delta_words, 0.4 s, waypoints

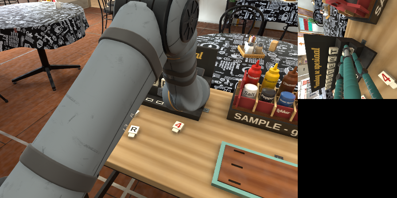R 180 412 630, 34 49 80, 66 49 -58, 35. Base. Camera 511, 0 58 81, 100 -1 0

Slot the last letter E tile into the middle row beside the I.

R down 6 tipaway 0 close 9 B500499500
